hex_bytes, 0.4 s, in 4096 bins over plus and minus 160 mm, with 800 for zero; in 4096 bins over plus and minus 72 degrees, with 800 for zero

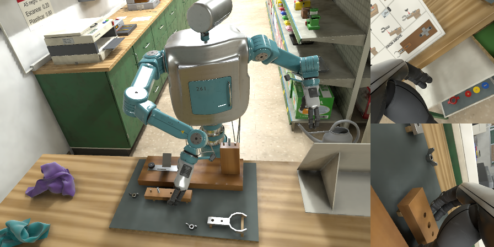R -142 780 663, -52 85 9, -18 -1 -98, 53, tips 15 13 125, 24 81 126, 6 81 125. L 433 730 978, -1 99 13, -4 -13 99, 96, tips 15 12 123, 21 -106 124, 4 -106 125. Base. Camera 812, -8 58 81, 99 13 0

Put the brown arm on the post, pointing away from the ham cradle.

800800800800800800B367F68A980080074C80180074E800800800800800800800000800800800800800800800800800800800800
